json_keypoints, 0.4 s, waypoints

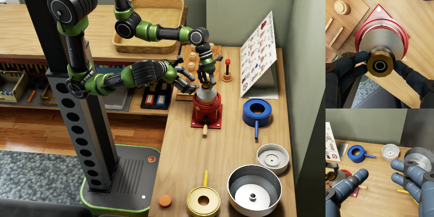R 471 -189 1213, 74 20 -64, 26 -96 0, 34, tips 0 -26 145, 12 25 147, -12 25 147. L 502 84 967, -3 2 -100, 61 -79 -3, 37, tips 0 29 145, 12 -25 147, -12 -25 147. Base. Camera 614 -1252 2190, -17 68 -72, 98 16 -9
{"right": {"points": [382.8, -213.5, 1289.7, 464.3, -163.2, 1212.7, 478.5, -215.2, 1212.5], "thumb": [0.0, -26.1, 145.2], "index": [11.5, 24.9, 146.6], "middle": [-11.5, 24.9, 146.8]}, "left": {"points": [505.3, 81.1, 1087.4, 519.2, 61.0, 966.5, 484.8, 106.1, 968.4], "thumb": [0.0, 28.6, 145.5], "index": [11.5, -25.4, 146.5], "middle": [-11.5, -25.2, 146.5]}, "base": [0.0, 0.0, 0.000]}

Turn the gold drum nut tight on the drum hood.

{"right": {"points": [382.9, -213.2, 1289.8, 464.4, -162.7, 1212.7, 478.7, -215.2, 1212.6], "thumb": [0.0, -26.4, 145.3], "index": [11.5, 23.9, 145.8], "middle": [-11.5, 24.0, 146.0]}, "left": {"points": [504.6, 80.4, 1088.2, 519.8, 72.3, 967.9, 486.6, 91.1, 968.5], "thumb": [0.0, 19.6, 143.5], "index": [11.5, -19.1, 145.5], "middle": [-11.5, -18.5, 145.6]}, "base": [0.5, -0.2, 0.000]}
